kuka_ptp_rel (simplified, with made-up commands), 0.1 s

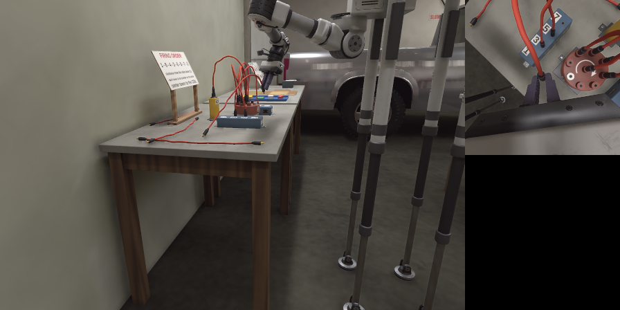R joints -31 111 94 134 -91 -98 -156, 579 -118 973, 27 38 -88, 82 -58 1, 14. Torso joints 665. Base. Camera 350 1302 1102, 26 -92 -31, -96 -26 -3

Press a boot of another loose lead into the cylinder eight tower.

PTP_REL {A1 1.61, A2 0.43, A3 2.12, A4 -0.35, A5 3.51, A6 0.54, A7 2.74}
GRIP(0.0)
